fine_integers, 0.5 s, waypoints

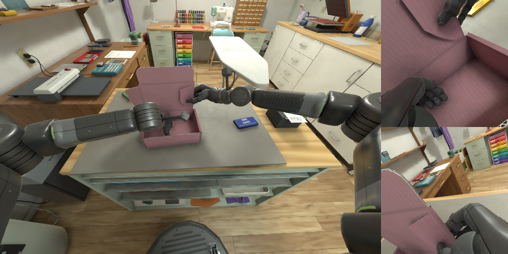R 605 -83 139, 0 88 -47, 100 0 -1, 4, tips 16 41 120, 20 59 123, 4 62 123, -13 63 121, -28 65 109. L 532 12 27, 1 -9 -100, -99 11 -2, 59, tips 15 -9 124, 21 -84 125, 4 -83 125, -13 -85 121, -27 -87 109. Base. Head -9 39. Camera 154 -15 467, 66 -12 -74, -16 -99 2
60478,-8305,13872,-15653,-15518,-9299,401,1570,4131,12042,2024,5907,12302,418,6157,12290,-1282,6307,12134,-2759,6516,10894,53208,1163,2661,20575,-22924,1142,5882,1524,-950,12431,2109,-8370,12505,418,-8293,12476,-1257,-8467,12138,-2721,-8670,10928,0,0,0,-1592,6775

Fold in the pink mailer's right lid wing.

60993,-8282,13915,-15723,-15526,-9267,0,1656,5853,11400,2048,4523,11951,400,5397,12244,-1191,5707,12065,-2759,6008,10895,53079,1318,1455,20494,-22812,934,6210,1522,-986,12415,2115,-8276,12520,407,-9285,12718,-1245,-8432,12138,-2724,-8723,10928,12,16,9,-1590,6775
